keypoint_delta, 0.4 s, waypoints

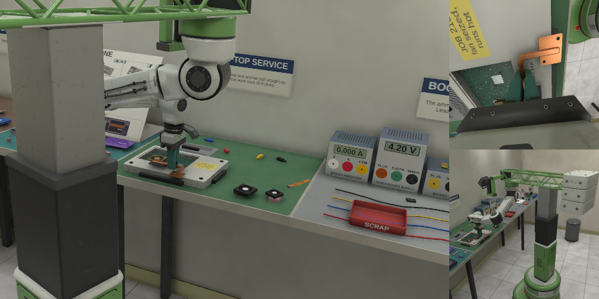R -140 657 1577, 0 100 0, -38 0 -92, 9. Base. Camera 696, 2 35 94, 100 -6 0

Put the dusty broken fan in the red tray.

R500499500521500552479499449 B500500500
